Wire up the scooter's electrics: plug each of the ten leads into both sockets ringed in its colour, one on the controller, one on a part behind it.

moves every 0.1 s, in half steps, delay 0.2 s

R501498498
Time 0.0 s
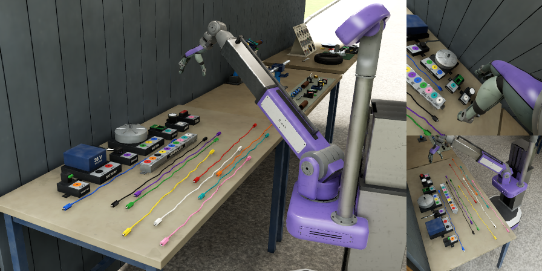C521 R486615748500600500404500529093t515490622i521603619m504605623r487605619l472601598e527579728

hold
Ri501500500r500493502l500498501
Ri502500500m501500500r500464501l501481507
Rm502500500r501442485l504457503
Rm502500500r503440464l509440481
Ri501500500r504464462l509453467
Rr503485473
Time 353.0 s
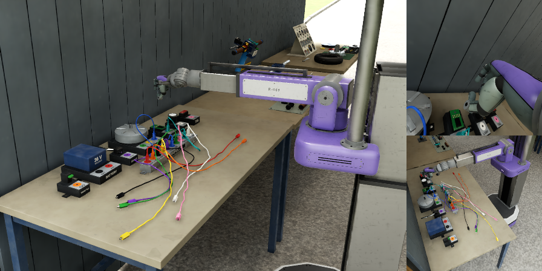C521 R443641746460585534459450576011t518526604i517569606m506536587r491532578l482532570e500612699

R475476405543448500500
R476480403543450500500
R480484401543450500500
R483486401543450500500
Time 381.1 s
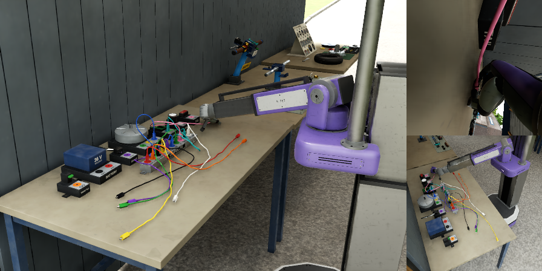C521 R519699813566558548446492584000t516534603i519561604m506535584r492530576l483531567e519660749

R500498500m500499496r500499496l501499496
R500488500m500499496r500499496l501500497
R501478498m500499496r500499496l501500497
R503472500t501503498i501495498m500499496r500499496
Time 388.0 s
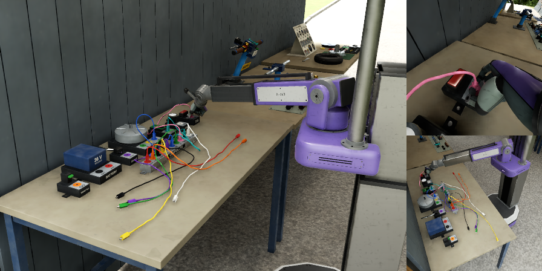C521 R482691811451586514537506593000t521536604i520558601m507532569r492529563l483531556e515642759

R500494500
R500490500
R500490500
hold
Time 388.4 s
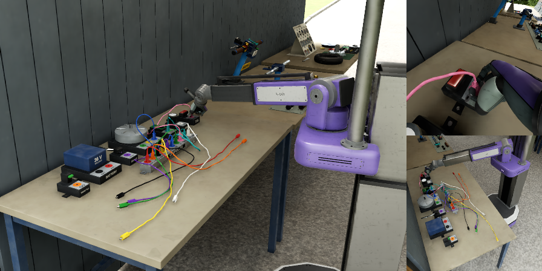C521 R482690811451586514537506593000t521536605i519558602m507532569r492529563l483531556e515641758

hold
R501500498t500516490i503487491l500500501
R501506498500500500500t500500499i500500499r500500501l501500500
Rt500499500i500501500r501500500l501500500
Rr500500499l501500500
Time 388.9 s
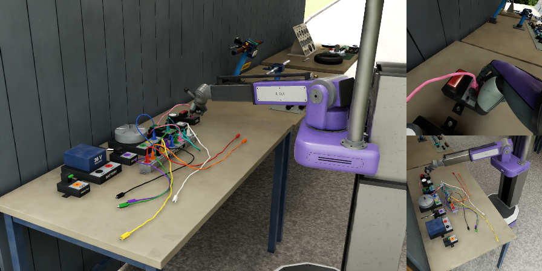C521 R482690811451586514537506593000t521536605i519558603m507532569r492529563l483531556e516641758

R500502500t499499500i500500501r500500499
R500500500i500501501
R500494500t499495501i499504501m500500501r499500501l500500501
R501490498t498491499i499509502m500500503r499501506l500500502
R501490498t497491500i498509502m500501511l500500507
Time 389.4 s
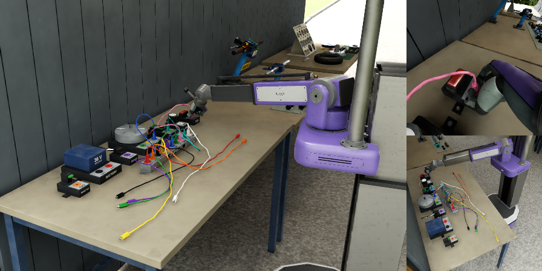C521 R482690811452586513537506593000t521534606i519560603m507532569r492529564l483530556e515641758

R501490498t498496499i499505501m500503513r500500507l500500509
R504488498t499500499m499504512r500501504l500501510
R511484496m500501504r500501503
R519474492t499501499m500501503r500501503l500502505
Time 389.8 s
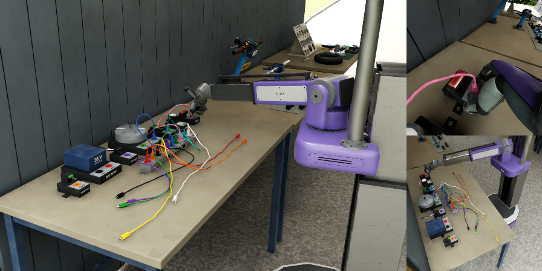C521 R482689811452586513537506593011t518525605i517569605m507533579r492529571l483530562e515640758

R526460490498500496500m500501503r500501503l500502504
R531436486492500481500m500501502r500501503l500501502
R534418486484498462500m500501501l500501502
R528412486477496447500m500501501
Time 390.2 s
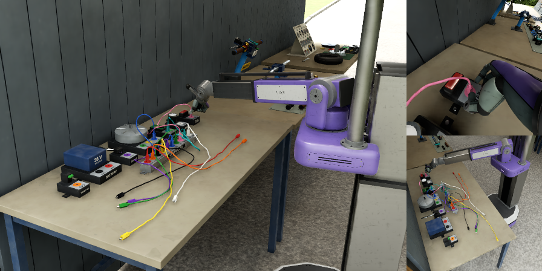C521 R486684810452587513537506593011t517526604i517569605m507535585r492531576l482532569e518635757

R521416489475496441500
R513430493477496445500
R508452496480496457500
R504474498487498475500
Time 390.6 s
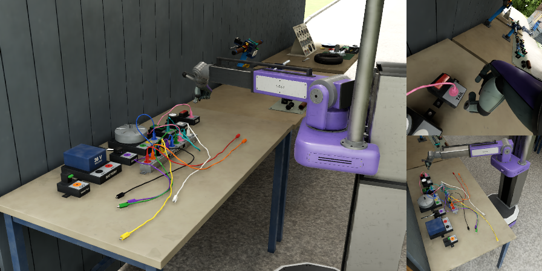C521 R493667807484599500537506593012t517526604i517569605m507536587r492532578l482532570e511615761

hold
R501496498
hold
B500501500
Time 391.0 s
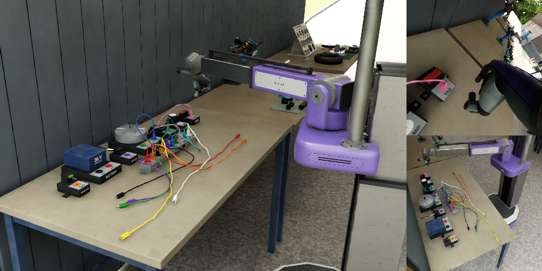C521 R495661806504600491537507593012t517526604i517569605m507536587r492532578l482533570e503609765

B499507500
B498519500
B497533500
B496545500
B495555500
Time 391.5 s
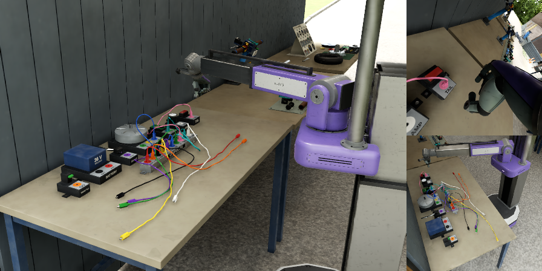C521 R494662803504599491537507592012t517526604i517569605m507536587r492532578l482533570e502608761

B494560500
B494562500
B494560500
R502498501 B495556500
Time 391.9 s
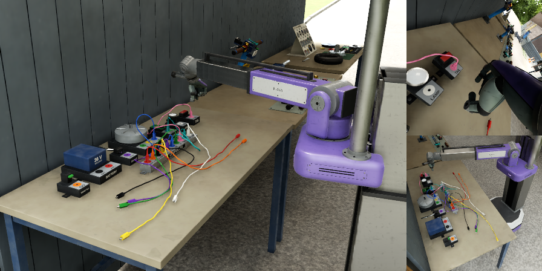C521 R489661781504600491537507593012t517526604i517569605m507536587r492532578l482533570e497608739

B496548501
B497537501
R503500502500500500500 B497526500
R503500502 B498512500
